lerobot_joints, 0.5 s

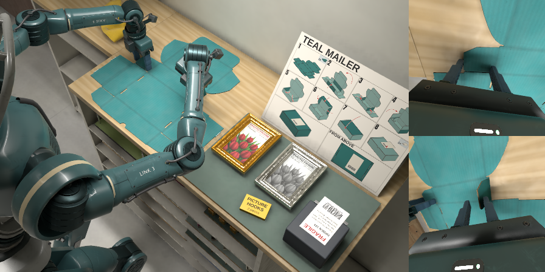R joints 67 12 -56 62 63 -83 39, 612 -42 71, 17 30 -94, 4 -95 -29, 30. L joints 81 21 -92 47 -89 79 -162, 615 201 14, 0 -6 -100, -14 -99 5, 61. Torso joints 346. Base. Camera -60 -721 1124, 42 40 -81, 67 -74 -1
{"right_j1.pos": 67.3, "right_j2.pos": 12.2, "right_j3.pos": -56.3, "right_j4.pos": 61.9, "right_j5.pos": 63.3, "right_j6.pos": -83.5, "right_j7.pos": 38.7, "right_grip.pos": 27, "left_j1.pos": 81.0, "left_j2.pos": 21.5, "left_j3.pos": -92.4, "left_j4.pos": 47.2, "left_j5.pos": -89.3, "left_j6.pos": 78.9, "left_j7.pos": -162.3, "left_grip.pos": 55, "t1.pos": 345.8, "forward.pos": 0.0, "left.pos": 0.0, "turn_left.pos": 0.0}

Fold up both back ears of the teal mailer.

{"right_j1.pos": 66.7, "right_j2.pos": 2.9, "right_j3.pos": -60.8, "right_j4.pos": 48.9, "right_j5.pos": 58.2, "right_j6.pos": -79.8, "right_j7.pos": 38.1, "right_grip.pos": 24, "left_j1.pos": 80.5, "left_j2.pos": 20.9, "left_j3.pos": -92.0, "left_j4.pos": 47.1, "left_j5.pos": -88.9, "left_j6.pos": 78.1, "left_j7.pos": -162.5, "left_grip.pos": 54, "t1.pos": 345.5, "forward.pos": 0.0, "left.pos": -0.2, "turn_left.pos": 0.0}
